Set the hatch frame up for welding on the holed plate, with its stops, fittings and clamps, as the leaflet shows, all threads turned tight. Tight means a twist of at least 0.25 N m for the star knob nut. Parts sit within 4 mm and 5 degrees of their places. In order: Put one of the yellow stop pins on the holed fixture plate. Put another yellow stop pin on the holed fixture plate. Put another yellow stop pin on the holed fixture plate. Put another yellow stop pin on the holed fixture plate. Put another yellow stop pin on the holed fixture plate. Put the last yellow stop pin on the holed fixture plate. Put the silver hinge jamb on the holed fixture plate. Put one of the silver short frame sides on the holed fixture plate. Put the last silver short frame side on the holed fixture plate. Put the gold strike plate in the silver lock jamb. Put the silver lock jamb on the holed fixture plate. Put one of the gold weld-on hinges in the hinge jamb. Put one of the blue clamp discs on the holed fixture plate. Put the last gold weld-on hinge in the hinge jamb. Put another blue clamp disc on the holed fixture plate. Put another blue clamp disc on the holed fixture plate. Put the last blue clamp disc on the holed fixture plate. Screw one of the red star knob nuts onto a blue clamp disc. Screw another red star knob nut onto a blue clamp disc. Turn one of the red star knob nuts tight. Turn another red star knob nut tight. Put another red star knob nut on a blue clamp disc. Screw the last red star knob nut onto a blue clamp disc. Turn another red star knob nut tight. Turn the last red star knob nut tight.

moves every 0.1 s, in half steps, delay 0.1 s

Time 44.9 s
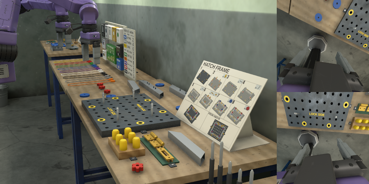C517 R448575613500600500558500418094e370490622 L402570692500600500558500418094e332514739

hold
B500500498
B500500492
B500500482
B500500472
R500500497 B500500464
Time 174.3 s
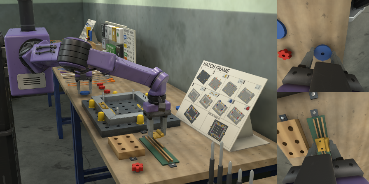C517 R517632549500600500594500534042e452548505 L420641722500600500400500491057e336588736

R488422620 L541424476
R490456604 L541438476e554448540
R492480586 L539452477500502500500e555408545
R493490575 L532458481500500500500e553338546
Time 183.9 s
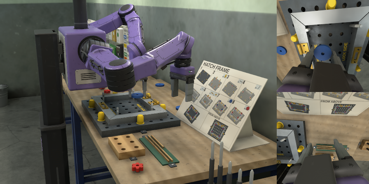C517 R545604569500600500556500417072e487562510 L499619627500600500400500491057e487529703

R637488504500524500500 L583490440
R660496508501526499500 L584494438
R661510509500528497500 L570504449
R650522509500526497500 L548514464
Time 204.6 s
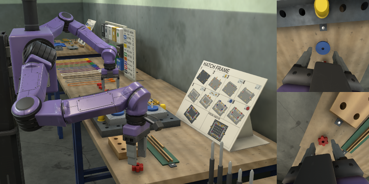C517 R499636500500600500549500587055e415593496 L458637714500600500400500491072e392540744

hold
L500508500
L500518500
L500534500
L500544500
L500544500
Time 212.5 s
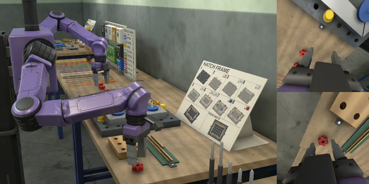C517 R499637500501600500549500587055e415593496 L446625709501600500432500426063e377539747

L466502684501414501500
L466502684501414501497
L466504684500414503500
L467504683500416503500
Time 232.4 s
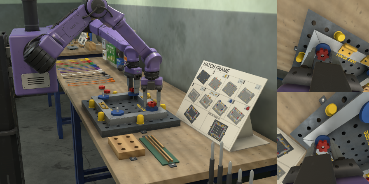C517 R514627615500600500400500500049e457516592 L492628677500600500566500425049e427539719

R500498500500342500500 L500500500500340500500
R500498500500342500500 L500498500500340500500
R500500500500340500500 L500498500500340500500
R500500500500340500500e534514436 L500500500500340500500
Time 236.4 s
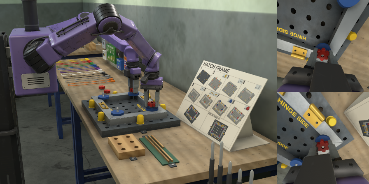C517 R514627615500600500591500459037e472524562 L492628677500600500467500594037e427539719

R501500501501656499500e475466553 L501500499500654500500
R501500501501658499500 L500500500500656500500
R501500501501658499500 L500500500500656500500
R501500501501658499500 L500500500501656499500
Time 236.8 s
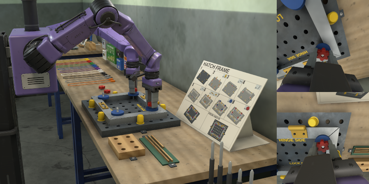C517 R514627615500600500542500409037e469520568 L492628677500600500536500593037e427540719

R501500501501656499500 L500500500501654499500
R501500501501656499500e471484560 L500500500501654499500
R503500500501656499500 L500500500501654499500
R503500500501658499500 L501500499501654499500
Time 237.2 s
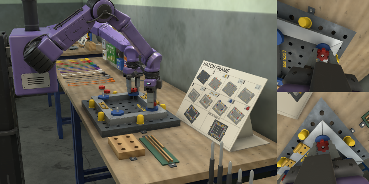C517 R514628615500600500462500408037e464517577 L492628677500600500592500538037e427540719

R503500500500658500500 L501500499501654499500
R501500499499656499500 L501500499501654499500
R501500499499656499500e471500557 L500500500501656499500
R501500499499656499500 L500500500501656499500
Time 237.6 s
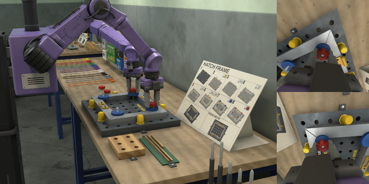C517 R514628616500600501406500465037e460516586 L492628677500600500592500460037e427540719

R501500499500656500500 L500500500501656499500
R501500499500656500500 L500500500501654499500
R500500500500650500500e476510544 L500500500501646499500
R500500500500612500500 L500500500501610499500
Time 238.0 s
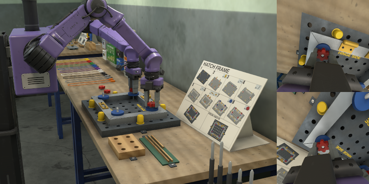C517 R515628616500600501410500545037e456516594 L492628677500600500535500406037e427540719

hold
hold
hold
hold
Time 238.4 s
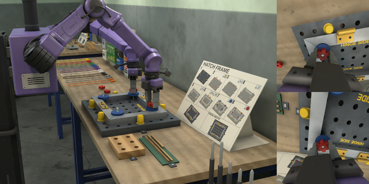C517 R515628616500600500434500575037e454517598 L492628677500600500498500400037e427540719

hold
R500500500500500500512 L500500500500502500512
hold
hold
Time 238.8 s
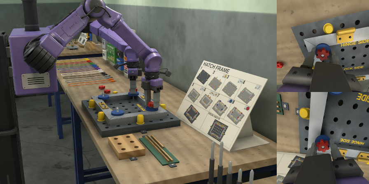C517 R515628616500600500434500575049e454517598 L492628677500600500497500400049e427540719

hold
R499500499500494500500 L500500500500492500500
R499500499500454500500 L500500500500452497500
R499500499500408500500 L500500500499408499500e500494497
R500498500500370500500 L500498500500370500500
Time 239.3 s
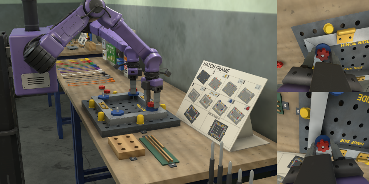C517 R515628615500600500431500572049e454517598 L492628677500600500501500400049e427540719

R500498500499352499500e530492447 L501498499500352500500
R500498500499344499500 L500498497500344500500
R500500500500342500500 L499500499500342500500
R500500500500342500500 L500500500500340500500
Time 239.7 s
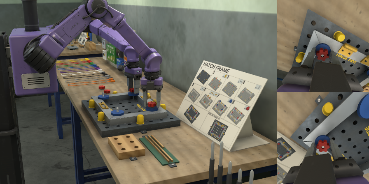C517 R514628615501600500400501499049e459515589 L492628677500600500573500432049e427539719

R500500500500342500500 L499500501500340500500
R500500500500342500500 L500500500500340500500
R500500500500342500500 L500500500499340499500
R500500500500340500500e532516435 L500500500499340499500
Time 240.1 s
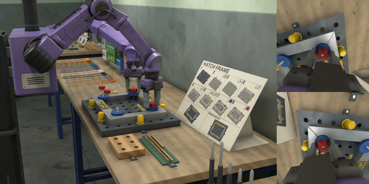C517 R514628615500600500433500426049e463516580 L492628677500600500600500508049e427539719

R503498500500340500500 L500500500499340499500
R501498499499340499500 L500500500500340500500
R501500499499342499500 L500500500500340500500
R500500500499342499500e529530437 L500500500500340500500
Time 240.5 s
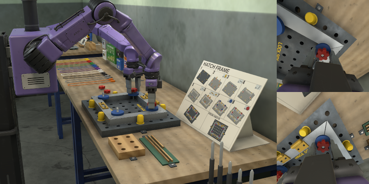C517 R514628615500600500500500400049e467518573 L492628677501600500569500573049e427539719

R500500500500342500500 L499500499500340500500
R501500501500342500500 L499500499500340500500
R501500499500342500500 L500500500500340500500
R500500500500342500500 L500500500500340500500e500494497
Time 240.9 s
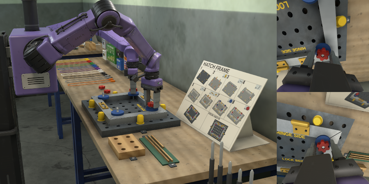C517 R514628616500600500581500441049e472524561 L492628677500600500482500598049e427539719

R500498500499348499500 L500500500500348500500
R500498500499386499500 L500498500500386500500
R501498499500430500500 L500500500500430500500
R501500499500468500500 L500500500500466500500
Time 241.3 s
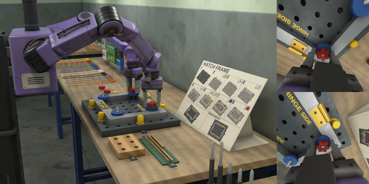C517 R514628616500600500600500505049e474528557 L492628677500600500424500565049e427539719

hold
R500500500500496500500
hold
hold
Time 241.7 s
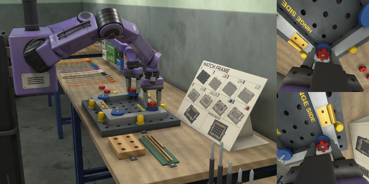C517 R515628615500600500598500519049e474529555 L492628677500600500415500552049e427539718

R499500501500500500479 L499498501500500500479
Re502506496
L500498500
hold
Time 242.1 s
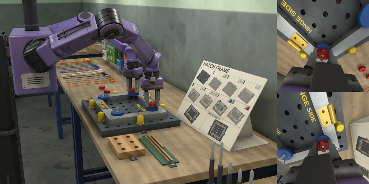C517 R514628615500600500598500519037e474529555 L492628677500600500415500552037e427539718

R501500501500508500500 L501498499499508499500
R501500501500542500500 L501498499499542499500
R501500501500582500500 L500500500500584500500
R501500501500616500500 L500500500500616500500
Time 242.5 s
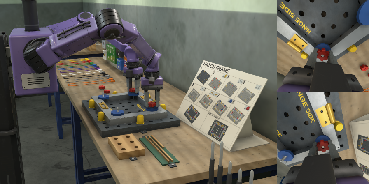C517 R514628615500600500600500504037e474529556 L492628677500600500424500565037e427539719

R501500501500634500500e483464540 L500500500500634500500
R501500501500642500500 L501500499500640500500
R501500501500644500500 L501500499500642500500
R501500501500644500500 L501500499500642500500
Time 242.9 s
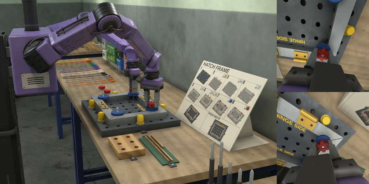C517 R514628615500600500584500446037e472525561 L492628677500600500475500597037e427539719

R501500501500644500500e477470551 L501500499500644500500
R501500501500644500500 L501500499500644500500
R501500501501644499500 L501500499500644500500
R501500501501644499500 L501500499500644500500
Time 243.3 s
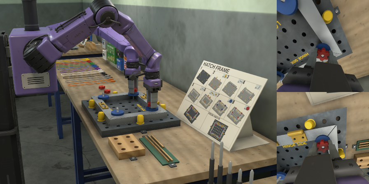C517 R514628615500600500525500403037e469520569 L492628677500600500548500588037e427539719

R501500501501644499500 L501500499500644500500
R501500501501644499500e474486554 L501500499500644500500
R501502501501644499500 L501500499500642500500
R501502501501644499500 L501500499500642500500
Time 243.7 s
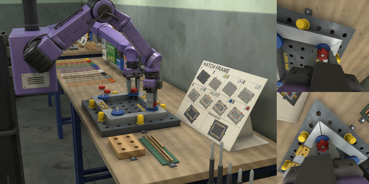C517 R514628615500600500453500412037e465517577 L492628677500600500595500532037e427540719

R501500501501638499500 L501500499500636500500
R501500501501602499500 L501500499500602500500
R501500501500562500500 L500500500500562500500
hold
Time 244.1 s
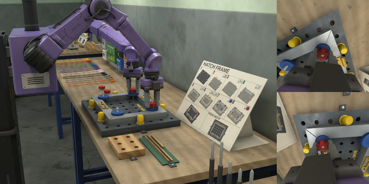C517 R514628615500600500408500462037e461515586 L492628677500600500594500466037e427540719

hold
hold
hold
R500500500500502500517 L501500499500504500517
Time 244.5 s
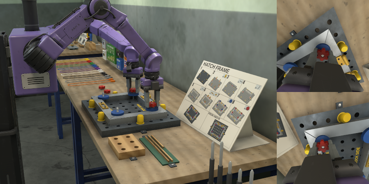C517 R514628615500600500406500466037e460515586 L492628677500600500592500462037e427540719

hold
hold
hold
L497496500
R500492500 L499484501
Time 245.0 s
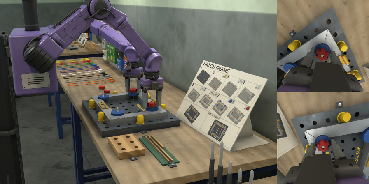C517 R515628615500600500406500466054e460515586 L492628677500600500592500461054e427540719

R500484500 L499468501
R501468499 L499456501500498500500
R500456494 L496450504500494500500
R505454485 L485460519500476500500
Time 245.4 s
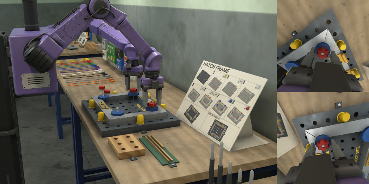C517 R515625615500600500406500466054e459514586 L492624677500600500592500461054e426537720

R508460471 L473476536500452500500
R515474451 L454490562500420500500e449478545
R521486431 L439498584500392500500e433482560
R529494411 L427498600500370500500
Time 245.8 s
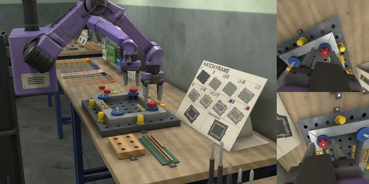C517 R516620612500600500406500466054e458511583 L489620681501600500598499479054e422535723

R534498395e517496436 L419500610500358500500
R536500385e520500430 L415500614499352501500
R537500381 L415500614499350501500
R537500378 L415500614499348501500
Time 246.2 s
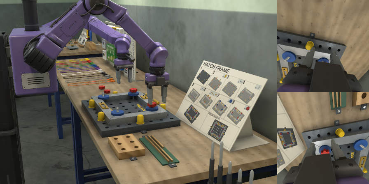C517 R520619598500600500406500466054e460510574 L478620697501600500588499547054e408533734

R539500377 L413500616499348501500
R537500378 L413502616501348501500
R537500378 L415504614501350501500
R537502381 L419516607501358501500
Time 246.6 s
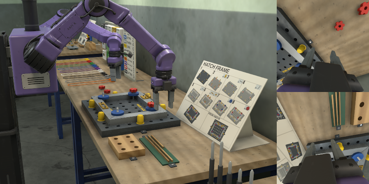C517 R527619577500600501406500466054e463512561 L463620717501600500519500598054e386537745

R536502385 L428534596500372503500
R532502399 L443564577500400503500
R527500415 L461588555500430503500
R521500437e506514462 L476590533501458501500
